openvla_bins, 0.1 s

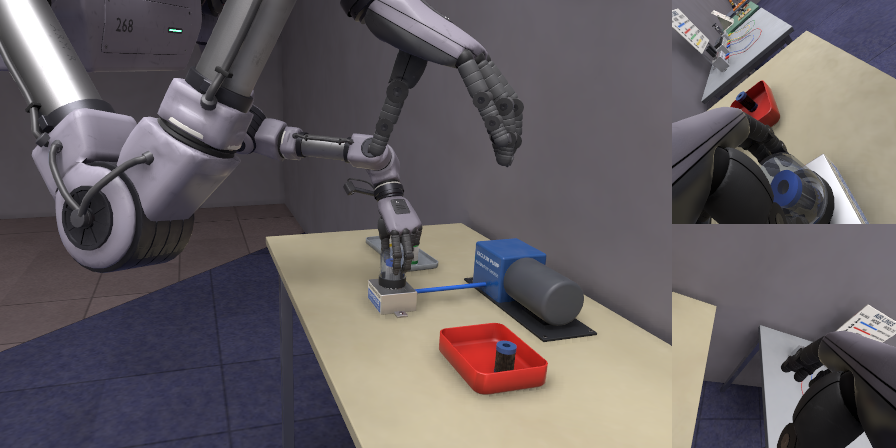R 97 -73 516, -1 96 28, 96 8 -25, 96, tips 15 -12 123, 26 105 124, 5 106 125, -16 106 122, -40 102 103. L 121 82 1170, 0 96 29, -32 -28 91, 49, tips 14 -15 124, 23 -79 125, 5 -79 125, -12 -43 55, -28 -40 51. Base. Camera 1354, 1 -96 -28

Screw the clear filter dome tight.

128 128 128 128 128 128 255 128 128 128 128 128 128 128 128 128 128 128 128 128 128 128 128 128 128 128 165 139 91 128 128 128 128 128 128 128 128 128 128 128 128 128 128 128 128 128 128
